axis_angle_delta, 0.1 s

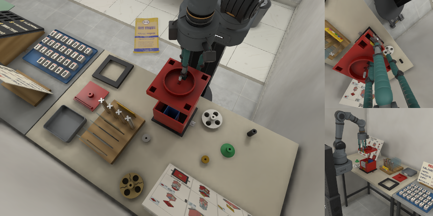R 395 80 266, 0 0 -100, -100 0 0, 51. Base. Camera 755 191 754, -35 -21 -91, -50 86 -1

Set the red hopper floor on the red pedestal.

position: 0.0 0.0 -4.3; rotation: 0.04 -1.00 0.02 0.7; gripper: 4.2
